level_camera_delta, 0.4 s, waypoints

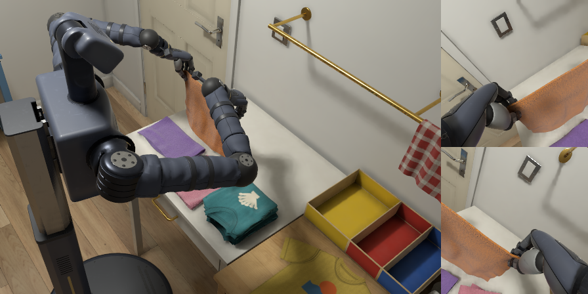R 95 1054 1283, 1 99 14, 74 -10 67, 0, tips 15 40 125, 20 53 126, 4 51 126, -13 47 122, -27 49 109. L -72 1054 1486, 20 98 -9, -83 12 -55, 0, tips 17 -42 123, 21 -57 125, 3 -52 124, -13 -50 122, -27 -52 109. Base. Camera 2095, 4 69 72, 100 -6 0

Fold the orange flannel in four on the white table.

R522524517500500500500t503528488i499482494m500493496r500501500l500500500 L521524518500500500500t501480491i499512495m501504499r500500500l500500500 B500500500
